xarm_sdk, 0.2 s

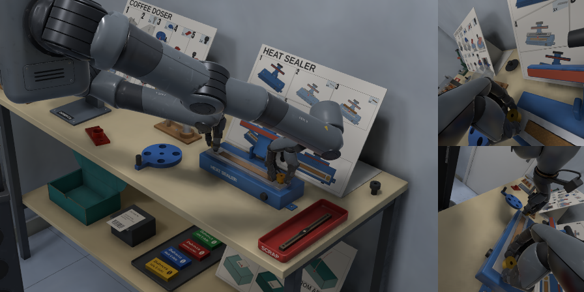R 591 -117 76, 0 -1 -100, -37 93 0, 16, tips 16 29 123, 25 62 125, 6 61 123, -13 42 57. L 505 100 76, 1 -1 -100, -21 -98 1, 15, tips 17 -30 123, 25 -65 125, 6 -59 123, -14 -43 56. Base. Camera -170 -1378 1001, 37 79 -50, 91 -41 2
right.set_servo_cartesian([591.2, -117.0, 76.2, -179.8, -0.3, -158.1])
right.set_gripper_position(145)
right.move_thumb(15.8, 28.9, 122.8)
right.move_index(24.9, 62.4, 124.6)
right.move_middle(5.6, 61.1, 123.2)
right.move_ring(-13.5, 42.1, 56.5)
left.set_servo_cartesian([504.9, 99.7, 76.1, 179.4, -0.6, -12.2])
left.set_gripper_position(133)
left.move_thumb(16.7, -30.3, 123.2)
left.move_index(25.1, -64.5, 124.7)
left.move_middle(5.6, -59.1, 122.6)
left.move_ring(-13.6, -43.4, 56.1)
base.move(0.0, 0.0, 0.0)

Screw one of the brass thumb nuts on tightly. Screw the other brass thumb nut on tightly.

right.set_servo_cartesian([592.0, -116.3, 75.1, -179.4, 0.0, -163.1])
right.set_gripper_position(14)
right.move_thumb(19.4, 47.5, 117.0)
right.move_index(23.9, 51.6, 120.5)
right.move_middle(5.6, 54.0, 120.5)
right.move_ring(-13.4, 42.2, 56.4)
left.set_servo_cartesian([506.5, 100.0, 76.0, 179.9, -0.7, -17.7])
left.set_gripper_position(0)
left.move_thumb(20.2, -49.0, 117.0)
left.move_index(24.2, -52.7, 121.1)
left.move_middle(5.6, -54.2, 120.9)
left.move_ring(-13.4, -43.4, 56.1)
base.move(-0.1, 0.0, 0.0)
